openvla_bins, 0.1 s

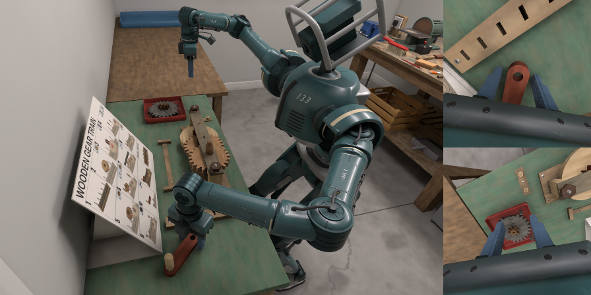R -126 -312 1123, -4 77 63, 10 63 -77, 44. L -83 255 758, -4 77 63, 86 34 -37, 52. Base. Camera 694, 4 -77 -63

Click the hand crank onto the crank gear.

128 128 128 128 128 128 101 128 128 128 127 127 129 51 128 128 128
